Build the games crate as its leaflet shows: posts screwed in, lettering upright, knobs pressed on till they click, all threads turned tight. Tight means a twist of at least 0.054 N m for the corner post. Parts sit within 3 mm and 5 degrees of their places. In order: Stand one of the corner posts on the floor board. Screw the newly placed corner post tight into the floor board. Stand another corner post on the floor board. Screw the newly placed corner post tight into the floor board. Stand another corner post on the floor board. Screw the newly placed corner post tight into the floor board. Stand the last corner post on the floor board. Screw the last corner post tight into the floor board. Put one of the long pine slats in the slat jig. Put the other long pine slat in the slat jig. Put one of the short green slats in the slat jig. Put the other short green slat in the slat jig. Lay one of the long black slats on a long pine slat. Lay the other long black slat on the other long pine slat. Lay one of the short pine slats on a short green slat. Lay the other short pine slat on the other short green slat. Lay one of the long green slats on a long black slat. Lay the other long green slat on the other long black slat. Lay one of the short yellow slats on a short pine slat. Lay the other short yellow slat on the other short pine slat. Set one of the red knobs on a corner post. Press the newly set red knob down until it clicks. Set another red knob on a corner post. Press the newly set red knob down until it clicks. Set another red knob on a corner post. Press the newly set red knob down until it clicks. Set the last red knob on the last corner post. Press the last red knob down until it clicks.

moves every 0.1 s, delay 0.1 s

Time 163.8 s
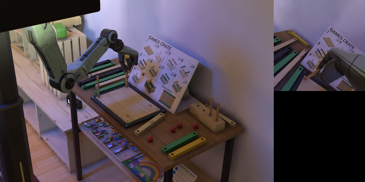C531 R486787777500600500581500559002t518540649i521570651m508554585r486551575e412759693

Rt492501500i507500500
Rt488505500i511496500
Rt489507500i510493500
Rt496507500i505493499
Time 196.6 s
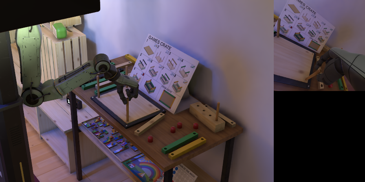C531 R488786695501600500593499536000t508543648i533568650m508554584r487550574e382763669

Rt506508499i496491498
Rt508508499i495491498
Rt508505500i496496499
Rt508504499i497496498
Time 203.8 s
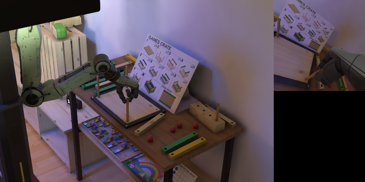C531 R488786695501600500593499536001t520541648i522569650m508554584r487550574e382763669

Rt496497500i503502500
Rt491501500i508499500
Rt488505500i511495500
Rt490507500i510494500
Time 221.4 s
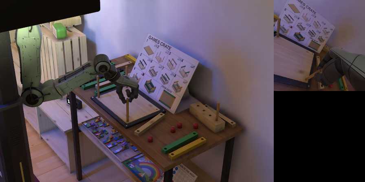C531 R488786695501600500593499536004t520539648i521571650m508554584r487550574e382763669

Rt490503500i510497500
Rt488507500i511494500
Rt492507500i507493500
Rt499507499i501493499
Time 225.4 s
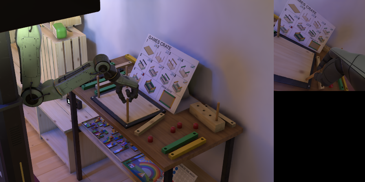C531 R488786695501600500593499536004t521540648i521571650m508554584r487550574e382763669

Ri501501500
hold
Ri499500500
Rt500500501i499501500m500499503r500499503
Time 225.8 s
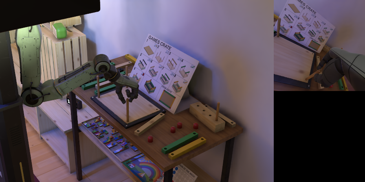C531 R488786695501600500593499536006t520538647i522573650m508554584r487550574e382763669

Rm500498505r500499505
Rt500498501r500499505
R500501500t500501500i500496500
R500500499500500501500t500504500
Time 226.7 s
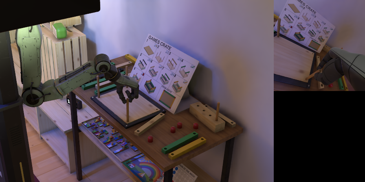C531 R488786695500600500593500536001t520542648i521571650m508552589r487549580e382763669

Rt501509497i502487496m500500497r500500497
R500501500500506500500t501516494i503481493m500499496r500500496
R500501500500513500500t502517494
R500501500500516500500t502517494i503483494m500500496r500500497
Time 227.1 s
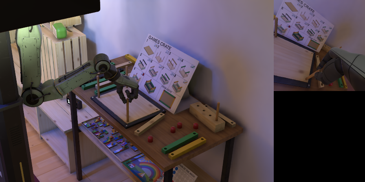C531 R488786695500600500595500530000t520544648i522569650m508552586r487549576e382763669

R500501500500517500500m500500496r500500497
R500501500500518499500m500500496r500500497
R500501499500518499500m500500496r500501497
R499501499500517500500
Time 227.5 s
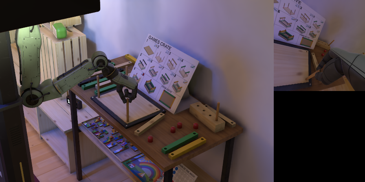C531 R488786695501600500600499503000t518544648i522568650m508552581r487549573e381763667

R499501499499517500500t505517494m500500496r500501497
R500501499499512500500
R500501499500505500500t507517494m500501498r500501497
hold
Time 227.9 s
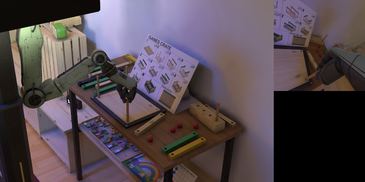C531 R488786695501600499599499483000t517544648i523568650m508552577r487550570e382763667

Rm500502499r500501498
hold
R500501499500505501500
R499501499500512501500
R499501499500517500500t508518494
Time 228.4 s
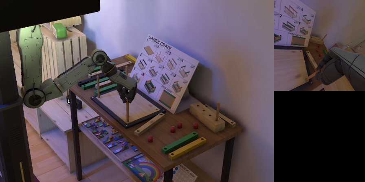C531 R488786695501600500598499479000t517544648i523568650m508554576r487551567e383763667

R499501499500518500500
R499501499499512501500
hold
Rt510518494
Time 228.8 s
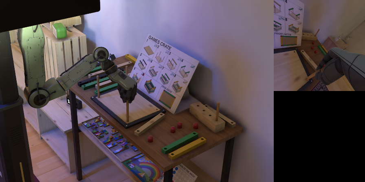C531 R488786695501600500591499458000t517544648i523568650m508554576r487551567e387763668

R499501499500500500500
hold
Rt508516495i501486495
Rt504507498i501493498
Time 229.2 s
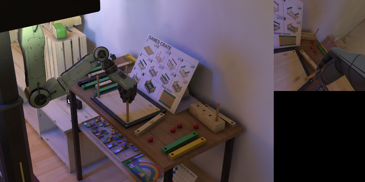C531 R488786695501600499590499457000t518544648i523568650m508554576r487551567e387763668

Rt499500500i501500500
Rt500499500i501500500
R500501500i500501500
Rt500499500
Rt500498500i499501500
Rt501495500i499505499m500499502r500499502
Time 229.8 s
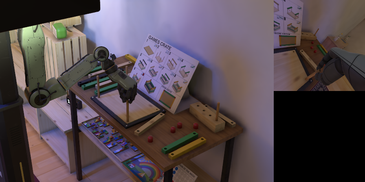C531 R487786694501600499590499457001t517542648i523571650m508554576r487551567e387763668

Ri498506499m500499506r500498506
Rt502497500m500499505r500499506
Rm499499508r500499507
Ri500500501m499500506r500499506
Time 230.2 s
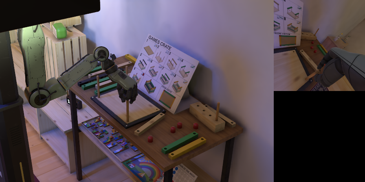C531 R487786695501600499590499457008t518537648i521576649m509553581r487550572e387763668

Rm500500506r500499505
hold
Rt500499501m500500502
Rt500498501i499500500m500500502r500500501
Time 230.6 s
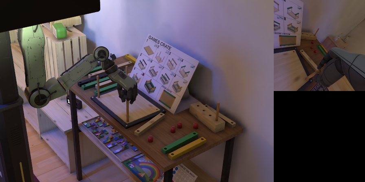C531 R487786695501600499590499457008t519537648i521577650m508552588r487548579e387763668

R500493500t500497500i499502499
R500483500i499502500
R513478499500499501500i500502500
R531477498500498501500
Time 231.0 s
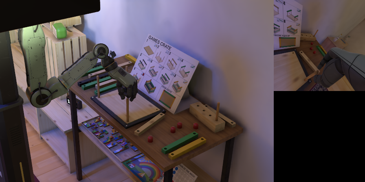C531 R488781694501600499590499457012t519534648i520578650m508552590r487548580e389764668

R545481497500497500500
R552486496500496500500
R553489495500496500500
R553490495500496499500
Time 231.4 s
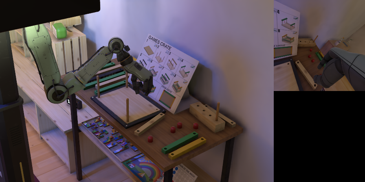C531 R508773693499600500593500462013t519534648i521578650m508552590r487548580e407763676

R553492496500496499500
R554493496500496499500
R554495496500496499500
R554497495500496499500
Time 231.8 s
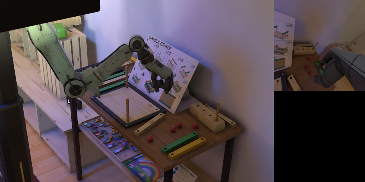C531 R532769691499600500595501468013t519534648i521579650m508552590r487548580e428757679

R554499495500496499500
R554500496500496498500
R554502496500495498500
R554504496501496499500
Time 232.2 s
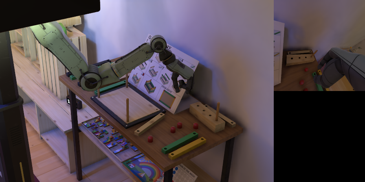C531 R556768688499600499597501474013t519533648i521579650m508552590r487548580e446748680

R551507496501496499500
R546509497500496498500
R541510497500497498500
R535510498500498498500
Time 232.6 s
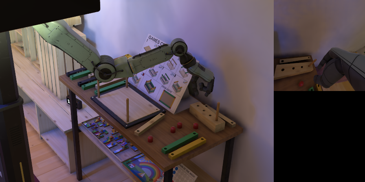C531 R577771686498600500598502480013t519533648i521579650m508552590r487548580e463736679

R530511499500498498500
R528513499500498498500
R525513499
R519511499500499499500
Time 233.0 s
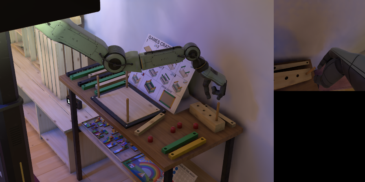C531 R591775685499600500599501483013t519533648i521579650m508552590r487548580e474724678

R510507500
R503504500
R500503501
R500502501500500499500
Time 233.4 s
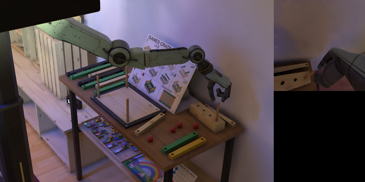C531 R595777685499600500599501484013t519533648i521579650m508552590r487548580e479716678

R500503501
R502509503500500499500
R503514505
R502516505500500499500
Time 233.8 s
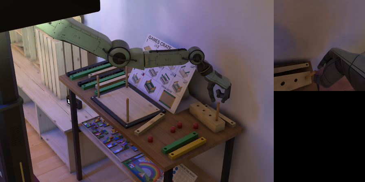C531 R595780686500600500599500484013t519533648i521579650m508552590r487548580e479717678

R501515503
R501513501
R501510500
R500507500
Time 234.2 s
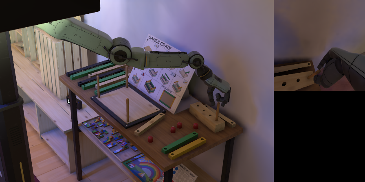C531 R596785687501600500599499484013t519533648i521579650m508552590r487548580e480714679

hold
hold
hold
Rt500503500i500496500
Rt500505500i500495500
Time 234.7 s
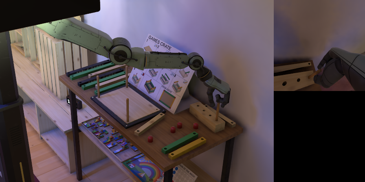C531 R596786687501600500599499484012t519534648i521578650m508552590r487548580e480714679

Ri500495500
R501501500t501504500i501495500
Rt500503500i500495500
Rt500503500i501495500
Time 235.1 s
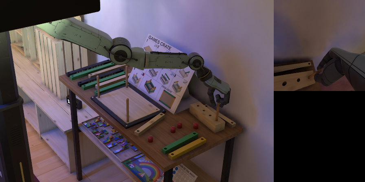C531 R596786687501600500599499484004t519539648i521572650m508552590r487548580e480714679

Rt500503500i501494500
Rt500504500i501494500
Rt500503499i500496498m500500499
Rt501507498i501493497m500500496r500500497
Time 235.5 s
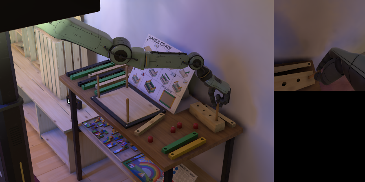C531 R596786687501600500599499484000t519541649i522568651m508552590r487548580e481714679

Rt502511496i502490495r500500496
Rm500500496
Rt501512496i502488496m500500496r500500497
Rt501511497m500500496r500500497
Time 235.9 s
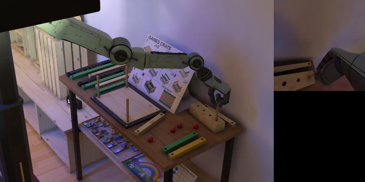C531 R596786687501600500599499484000t520542648i522567650m508553585r487549576e480714679

Rm500500496r500500497
Rt502512497m500500496r500501497
Ri502488496m500500496r500501497
R500497500m500500497r500501497
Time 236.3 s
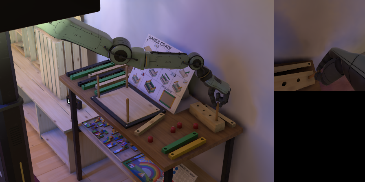C531 R596786687501600500599499484000t519542648i522567650m508553580r487549572e480714679

R500489500m500501497r500501497
R500480500
R501473500
R495474502r500501499
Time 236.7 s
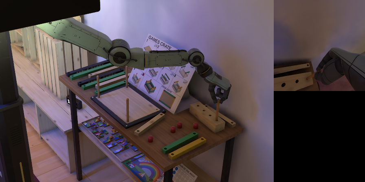C531 R596780687501600500599499484000t519542648i522567650m508554576r487550568e479716679

R486479507
R479485511
R473489514
R466496517
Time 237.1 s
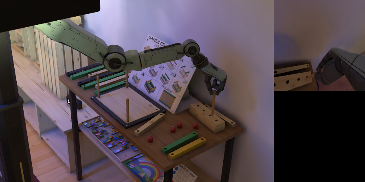C531 R589770690502600500599498484000t519542648i522567650m508554576r487551568e474724680

R460501520
R456504522
R454507523500499501500
R453509523500497501500
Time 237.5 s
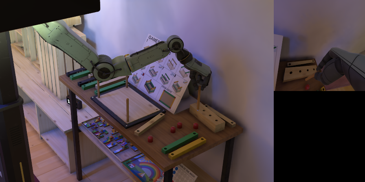C531 R571770699502600500599498484000t519542648i522567650m508554576r487551568e461737683

R454509523500495502500
R454510523500492502500
R454512523500491502500
R454513523500491502500
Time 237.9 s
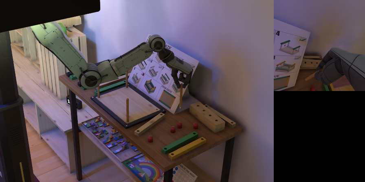C531 R551773709502600500600498493000t519542648i522567650m508554576r487551568e445749685

R455513523500491501500
R457513522500491501500
R462513519501492501500
R472511514501494501500
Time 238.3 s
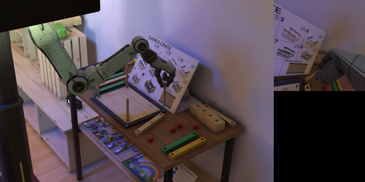C531 R532778718501600500600499506000t519542648i522567650m508554576r487551568e429756684

R482509509500496502500
R492505504
hold
hold
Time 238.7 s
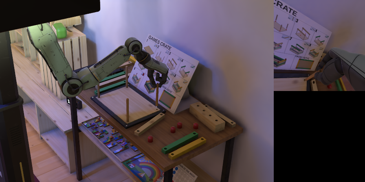C531 R525780722500600500599500511000t519542648i522567650m508554576r487551568e422759683

hold
R500504501500500499500t503512497
R499508502500500498500
R499509501500500498500
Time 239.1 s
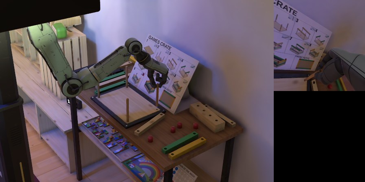C531 R525781722501600500599499511000t520542648i522567650m508554576r487551568e422759683

R500507500
hold
hold
hold
R500501500
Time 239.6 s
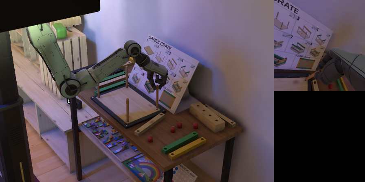C531 R525784722502600500599498511000t520542649i522568650m508554576r487551568e420759682

hold
R500502499
hold
R500501500
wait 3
R499501500
hold
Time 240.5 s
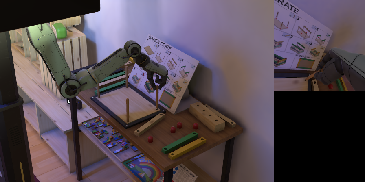C531 R525784722502600500599498511000t520542649i522568650m508554576r487551568e420759682

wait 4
R500502499
R500504499
R500506500
R500506500
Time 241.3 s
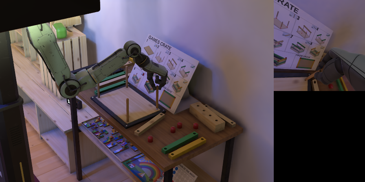C531 R525784722502600500599498511000t520542649i522568650m508554576r487551568e420760682

R500504500
hold
R499501499
hold
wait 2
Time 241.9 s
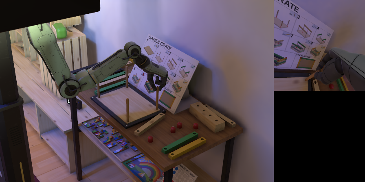C531 R525785722502600500599498511000t520543649i522568651m508554576r487551568e420760682

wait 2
Rt501504499i501496499m500500501r500500501
Rt500496500i501504500m500500503r500499502
Rt498495500i501504500r500499503
Rt494497500i504502500m500500503r500499503
Rt490502500i508498500m500500503r500500503
Rt489506500i510495500
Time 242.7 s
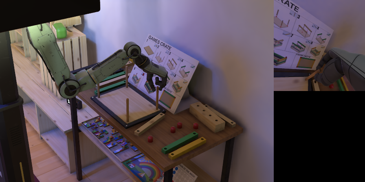C531 R525785721502600500599498511004t516539649i526572651m508554580r487550571e419760682

Rt493507500i507494500m500500502r500500502
Rt499507500i501493499
Rt506508499i497492498m500500501
Rt508508499i495491498m500500501r500500501
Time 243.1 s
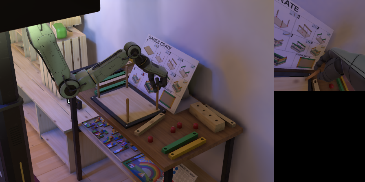C531 R525785722502600500599498511000t509547649i533564650m508554582r487550573e419760682

Rt508505500i496495499
Rt508504499m500500501
R500501500i497495498
Rt509505498i497495497m500500501
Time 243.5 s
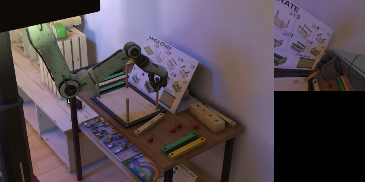C531 R525785722502600500599498511000t511547649i530565651m508554583r487550574e420760682

Rt509506498i496494497
Rt510506498i496494497r500500501
Rt510507497i496493497
Rt509508497i496492497
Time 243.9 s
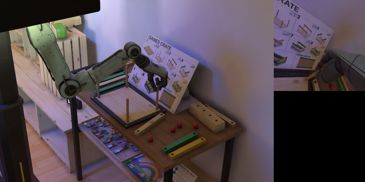C531 R525785722502600500599498511000t516544649i526568651m508554584r487550575e420760682

Rt507509497i498491497
Rt503499500i499500500
Rt502496500i500503500
Rt501496500i500503500
